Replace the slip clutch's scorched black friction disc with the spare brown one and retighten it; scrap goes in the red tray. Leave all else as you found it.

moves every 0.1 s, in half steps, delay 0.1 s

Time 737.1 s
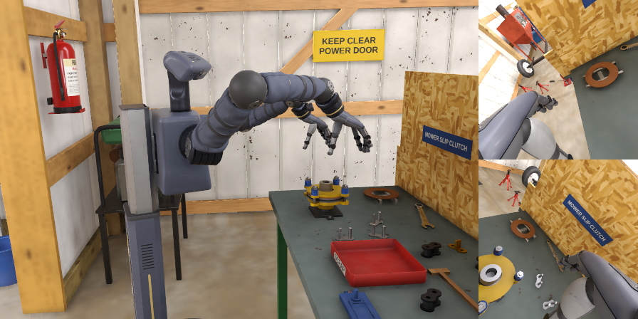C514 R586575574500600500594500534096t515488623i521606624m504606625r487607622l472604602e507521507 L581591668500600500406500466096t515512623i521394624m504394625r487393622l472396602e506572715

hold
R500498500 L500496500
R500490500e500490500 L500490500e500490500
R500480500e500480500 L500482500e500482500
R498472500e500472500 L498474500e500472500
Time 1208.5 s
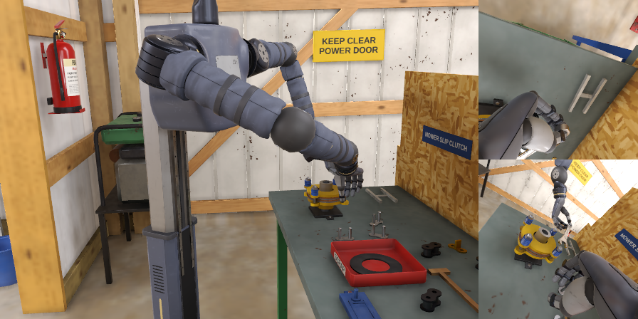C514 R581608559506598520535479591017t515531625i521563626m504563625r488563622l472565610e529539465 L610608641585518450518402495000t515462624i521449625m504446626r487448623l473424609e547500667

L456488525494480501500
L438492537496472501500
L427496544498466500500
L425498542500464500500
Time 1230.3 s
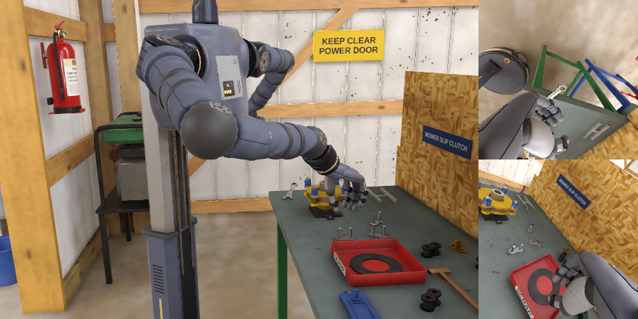C514 R564594497507599510585489551017t515531625i521563626m504563625r488563622l472565610e490531420 L550599691589519458523403505024t515473624i521434625m504434625r487433622l472431610e545507668

R473488399495530507500
R475486399497530505500e431464474
R472488397497532505500
R474488397497532505500
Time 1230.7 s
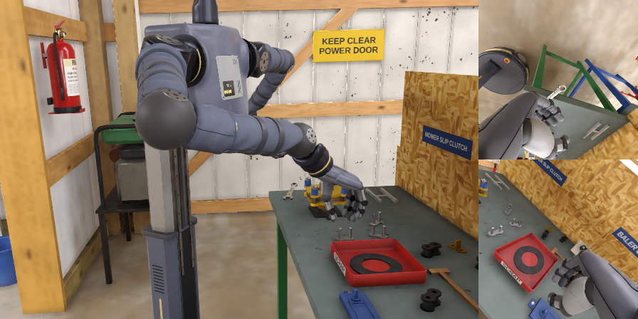C514 R558590475505600506595493530017t515531625i521563626m504563625r488563622l472565610e473525414 L550599692589519458523403505024t515473624i521434625m504434625r487433622l472431610e545507668

R473488399497530505500
R473486399497530505500
R474486397497532505500
R475486399497532505500
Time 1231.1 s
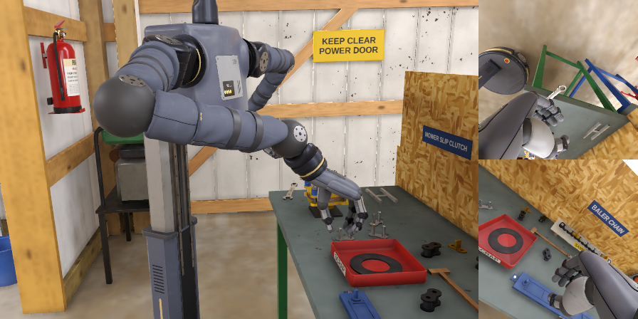C514 R551587450502600503600498503017t515531625i521563626m504563625r488563622l472565610e459519411 L550599691589519458523403505024t515473624i521434625m504434625r487433622l472431610e545507668

R476488403497530505500
R479490421497524505500
R486492442498518502500
R493496469
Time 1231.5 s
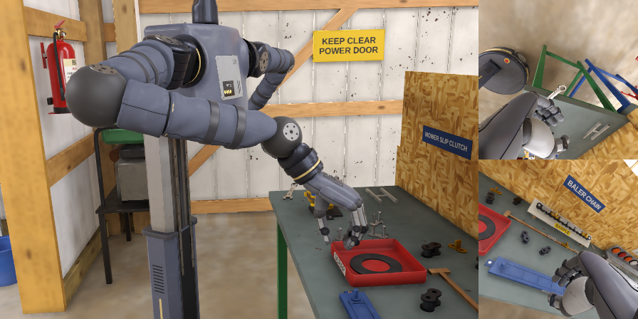C514 R547585432500600501599500484017t515531625i521563626m504563625r488563622l472565610e449515411 L550599691589519458523403505024t515473624i521434625m504434625r487433622l472431610e545507668

hold
R500500500498500502500
hold
R500500502500500500500
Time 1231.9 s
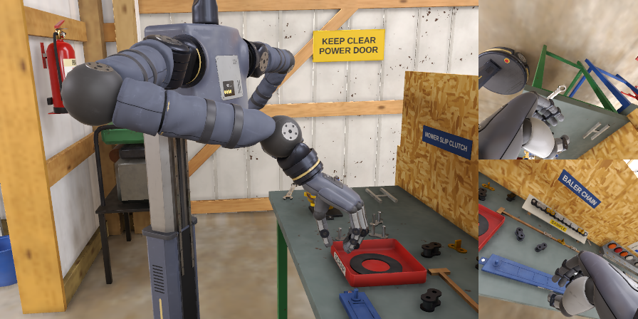C514 R546584428499600500598501480017t515531625i521563626m504563625r488563622l472565610e447514411 L550599691589519458523403505024t515473624i521434625m504434625r487433622l472431610e545507668

hold
hold
B497500491
B492500475
R496498499 L500500500 B487500457
